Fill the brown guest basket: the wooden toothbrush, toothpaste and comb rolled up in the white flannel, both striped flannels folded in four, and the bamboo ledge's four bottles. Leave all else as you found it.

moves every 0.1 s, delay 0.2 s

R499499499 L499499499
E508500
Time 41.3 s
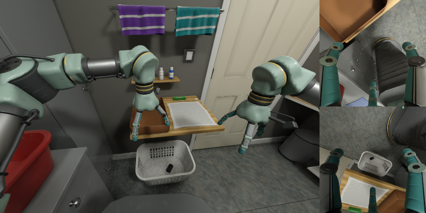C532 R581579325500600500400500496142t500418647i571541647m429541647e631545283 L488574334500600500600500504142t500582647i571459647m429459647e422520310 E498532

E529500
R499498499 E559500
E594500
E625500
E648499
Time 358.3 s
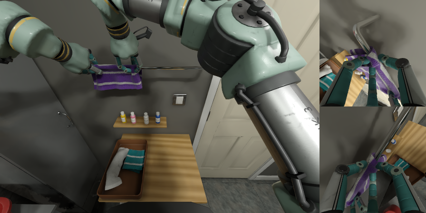C535 R471531365501582557499557418021t500477647i512509648m485509648e531503301 L430532365501553585500415553021t500523648i510490647m485489648e375522277 E500535

hold
hold
Rm515490492
Ri489490493m515490492 Lt500485494i489512492m515511491
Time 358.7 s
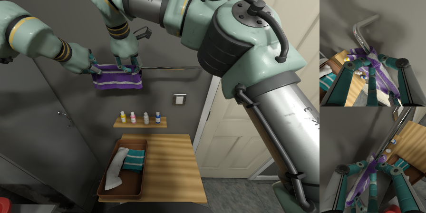C535 R471531365501582557499557418019t500477647i510509647m486509647e531503301 L430532365501553585500415553018t500522648i507490646m487490647e375522276 E500535

R503499499t500519491i484487488m521487487 Lt500480491i484515488m520514487
R503498498t500520491i484486487 L501497498i483515487m521514486
R503497498m521487486 L501496497t500479490
R503497498i484487488 L502496496
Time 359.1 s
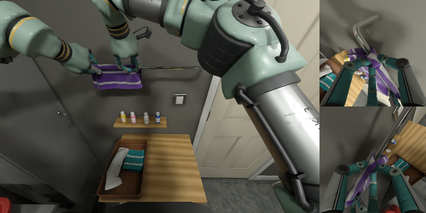C535 R471531365501582557500557418015t500477647i506508645m488508647e531503301 L430532365501553585500415553018t500522648i506490646m487490647e375522277 E500535

R503497498 L502495496
R503497498 L501495495
R503497498 L501494494
R504498498 L501494494
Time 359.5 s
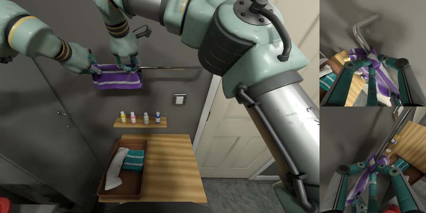C535 R471530364501582557500557418012t500480647i505506645m488507646e531503301 L430532365501554584500416554017t500522648i506491646m487490647e376522276 E500535

R504499499500500500500m521490488 L501495495
R503499501t500511495i485490489 Lt500489495
R503498501 L501499501500500500500
hold
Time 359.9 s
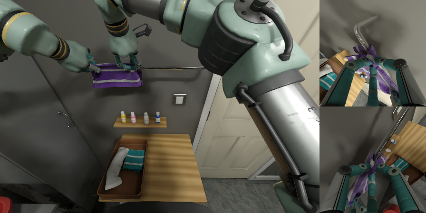C535 R475530364502582558499558418006t500486644i505504644m488504645e534504301 L434531364502553585501415553007t500513644i506494645m488494646e378522278 E500535

R503497499 L500498499
R503497499 L500498498
R503496499m521491487
R503496499 L501497498
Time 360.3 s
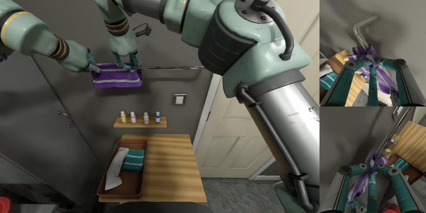C535 R475530364502582557499557418006t500486644i505504644m488504646e534503300 L434531364502553585501415553007t500513644i505494645m488494646e378522277 E500535

R503496498 L501497497
R503495498 L501496497
R503495498 L501496496
R503494497 L501496495
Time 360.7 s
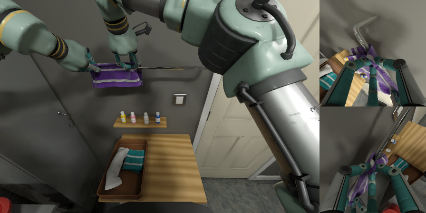C535 R471528364501582557500557418006t500486644i505504644m488504646e531502300 L430530363501553585500415553007t500513644i505494645m488494646e375521275 E500535

R503494496 L501496494
R502493495 L501495493
R502492494 L501495492
R502491493 L500494491
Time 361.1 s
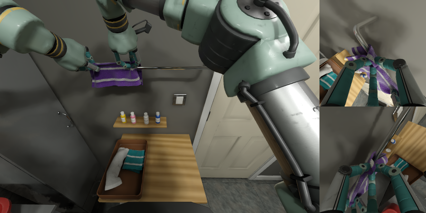C535 R471527363501582557500557418006t500486644i505504644m488504646e531501299 L430529362501553585500415553007t500513644i505495645m488494646e375520274 E500535

R502492494 L500495492
R503494495
L501498496
R503498498
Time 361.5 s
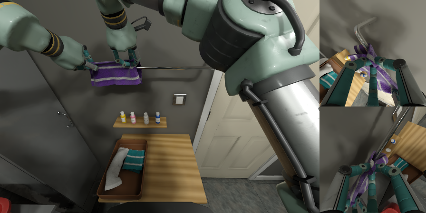C535 R471525362501582557500557418006t500486644i505504644m488504646e530500298 L430527360501553585500415553007t500513644i505495645m488494646e374520273 E500535

hold
Lt500489494
hold
hold
hold
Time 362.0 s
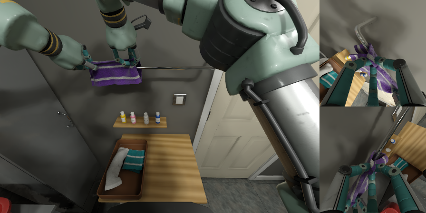C535 R471525361501582557500557418006t500486644i505504644m488504646e530499298 L430527360501553585500415553007t500513644i505495645m488495646e374520273 E500535

hold
R503492494 L501490496497500501500e505491500
R503485488 L501480493493500501500e509482499
R503476479 L502467487487500501500
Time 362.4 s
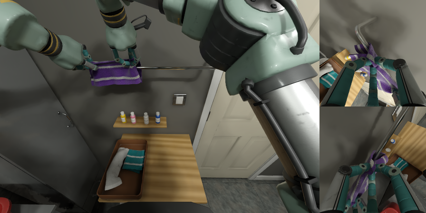C535 R471525361501582557500557418006t500486644i505504644m488504646e530499298 L430527359501553585500415553007t500513644i505495645m488495646e374520273 E500535

R504469470 L504459479483499500500
R508466462498500500500 L508457469479499500500
R512466456496500500500 L513460461477500500500
R519472455493500500500 L519469457477500500500
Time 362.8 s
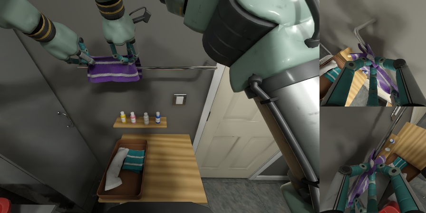C535 R471520357501582557500557418006t500486644i505504644m488504646e531496295 L430520357501561579501421561007t500513644i505495645m488494646e378513272 E500535

R524481457491500500500 L525480458478500500500m521510488
R531496462490500500500 L531495462480500501500
R536510467489500500500e540498507 L535509467482500501500
R541523471488500500500 L540523472483500501500
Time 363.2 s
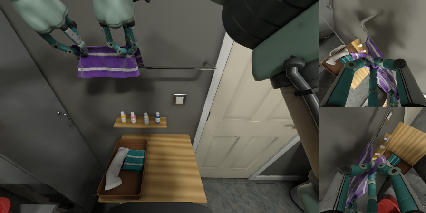C535 R475511345501585553500553415006t500486644i505504644m488504646e535489289 L434511345501577563500437577006t500512644i505494645m488494646e387500271 E500535

R544531475488501500500 L542531475484500500500
R544536478488501500500 L543537478485500500500
R543538480489501500500 L541538480486500500500
R540538482490500500500 L539539482488500500500
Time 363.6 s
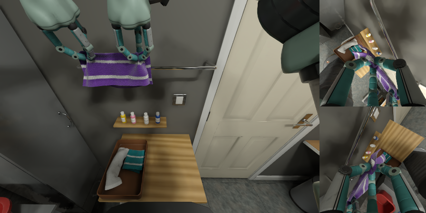C535 R489517336501590543499543410006t500486644i505504644m488504646e551490291 L449517337501588548502452588006t500512644i506495645m488494646e396496274 E500535

R538538484491500500500 L538539484490500500500
R538539486492500500500 L537540486491500500500
R537541488493500500500 L537541488492500500500
R537542489493500500500 L536543489493500500500
